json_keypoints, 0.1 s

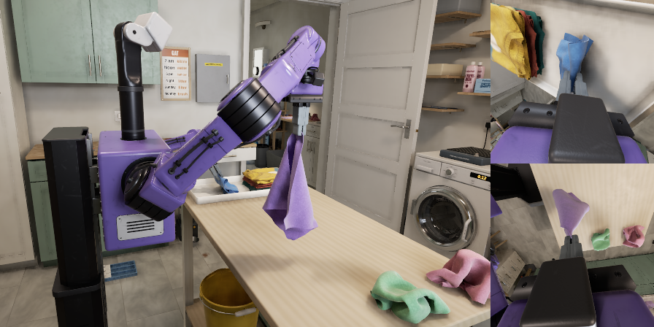R 451 -201 1230, -1 1 -100, 100 3 -1, 2. L 441 459 921, 49 2 -87, -87 -3 -49, 10. Base. Camera -8 -959 1357, 37 90 -24, 93 -37 2
{"right": {"points": [452.1, -201.4, 1349.7, 440.1, -201.0, 1229.8, 462.0, -200.3, 1229.6]}, "left": {"points": [381.4, 456.7, 1025.2, 427.3, 458.6, 913.3, 453.7, 459.4, 928.3]}, "base": [0.0, 0.0, 0.000]}

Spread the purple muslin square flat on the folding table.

{"right": {"points": [452.2, -201.5, 1349.7, 441.1, -201.0, 1229.8, 461.1, -200.4, 1229.6]}, "left": {"points": [369.8, 456.4, 1012.4, 409.9, 458.2, 898.6, 432.8, 459.0, 909.6]}}
